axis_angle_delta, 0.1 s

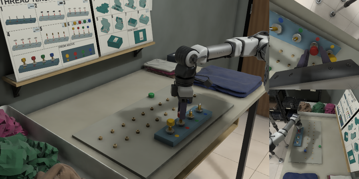R 554 60 91, 1 0 -100, -77 64 -1, 36. Base. Camera -42 793 597, 70 -59 -40, -64 -77 0

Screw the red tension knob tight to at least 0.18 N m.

position: 0.0 0.0 0.0; rotation: -0.02 0.00 1.00 29.5
